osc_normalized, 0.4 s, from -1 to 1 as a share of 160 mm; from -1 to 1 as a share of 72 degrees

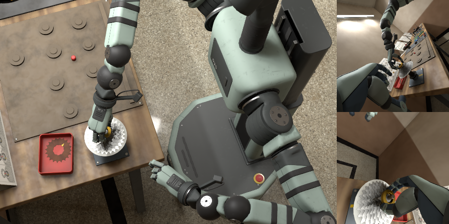R 501 47 992, -1 0 -100, 67 74 -1, 33, tips 13 16 104, 21 60 105, 6 63 105, -9 36 47. L 388 232 1030, 27 -39 -88, -50 73 -47, 38, tips 13 -5 96, 13 -75 97, 5 -36 62, -8 -34 56. Base. Camera 506 592 2453, -13 -35 -93, -95 31 1

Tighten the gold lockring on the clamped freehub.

[0.008, 0.000, 0.005, -0.005, -0.001, -0.469, 0.55, 0.000, 0.000, 0.000, 0.000, 0.000, 0.000, 0.000, 0.000, 0.000, 0.000, 0.000, 0.000, 0.000, 0.000, 0.000, 0.000, 0.000, 0.000, 0.06, 0.000, 0.000, 0.000, 0.000, 0.000, 0.000, 0.000, 0.000, 0.000, 0.000, 0.000, 0.000, 0.000, 0.000, 0.000]
